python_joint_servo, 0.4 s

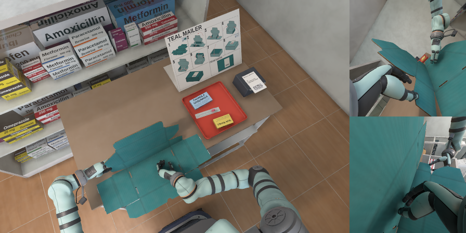R joints 37 33 -60 118 6 -83 29, 471 -64 736, 68 -37 -64, 50 87 2, 13, tips 13 26 105, 18 52 105, 4 52 105. L joints 39 28 -2 77 123 -93 -44, 556 157 797, 10 -55 -83, -16 82 -56, 32, tips 14 -23 107, 17 -60 106, 4 -76 106. Torso joints 172. Base. Camera 258 2 1719, 38 -20 -91, -46 -89 0
right.servo_j([0.638, 0.569, -1.054, 2.066, 0.103, -1.449, 0.500])
right.gripper.move(0.013)
right.move_thumb(0.013, 0.026, 0.105)
right.move_index(0.018, 0.052, 0.105)
right.move_middle(0.004, 0.052, 0.105)
left.servo_j([0.683, 0.493, -0.035, 1.340, 2.147, -1.626, -0.767])
left.gripper.move(0.032)
left.move_thumb(0.014, -0.023, 0.107)
left.move_index(0.017, -0.060, 0.106)
left.move_middle(0.004, -0.076, 0.106)
torso.move(0.172)
base.move(0.000, 0.000, 0.000)

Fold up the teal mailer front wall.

right.servo_j([0.640, 0.567, -1.062, 2.042, 0.111, -1.436, 0.498])
right.gripper.move(0.021)
right.move_index(0.024, 0.067, 0.108)
left.servo_j([0.882, 0.459, -0.037, 0.957, 2.161, -1.686, -0.934])
left.gripper.move(0.023)
left.move_thumb(0.013, -0.025, 0.103)
left.move_index(0.017, -0.060, 0.105)
left.move_middle(0.004, -0.066, 0.105)
torso.move(0.171)
